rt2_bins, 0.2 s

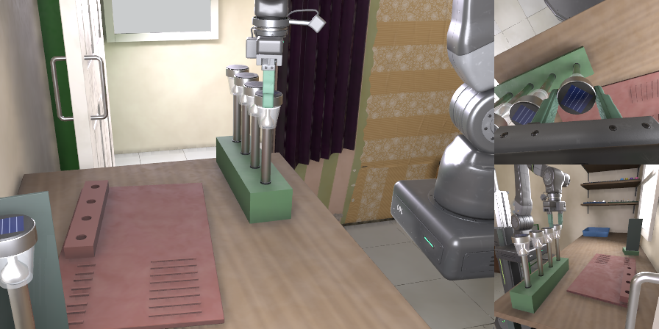R 442 -147 255, 0 0 -100, 21 98 0, 54. Camera 628 818 527, -14 -91 -39, -99 14 1

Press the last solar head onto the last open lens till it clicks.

0 127 128 121 128 128 128 160
